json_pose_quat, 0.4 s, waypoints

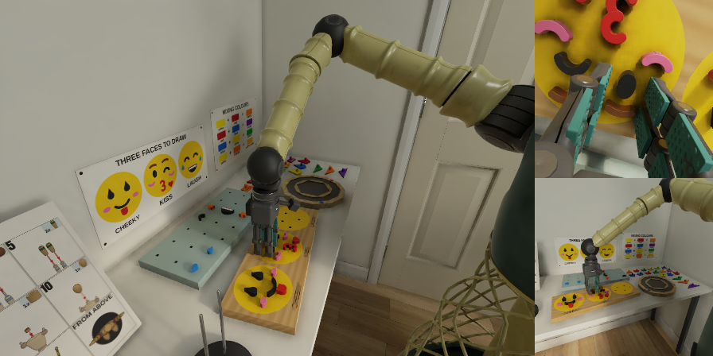R 662 -268 45, -1 1 -100, 43 90 1, 34. Base. Camera 751 277 510, -15 -89 -43, -99 16 0
{"arm": {"position": [0.662, -0.268, 0.045], "rotation": [0.004, -0.222, -0.975, -0.004], "gripper": 0.034}, "base": [0.000, 0.000, 0.000]}

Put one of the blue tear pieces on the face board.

{"arm": {"position": [0.673, -0.265, 0.066], "rotation": [0.003, -0.296, -0.955, -0.005]}}
